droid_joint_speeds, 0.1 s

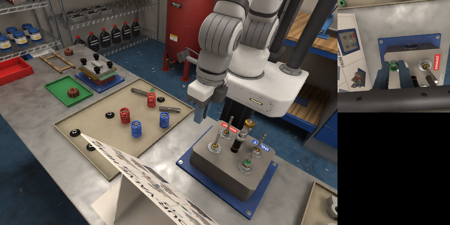R joints -6 17 125 0 37 96, 468 41 194, 1 0 -100, -100 1 -1, 17. Torso joints 544. Base. Camera 841 207 570, -59 -44 -68, -64 77 6

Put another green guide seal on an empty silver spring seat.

[-0.65, -0.22, 0.21, 0.00, 0.01, 0.65, 1.00, 0.000, 0.000, 0.000, 0.00]
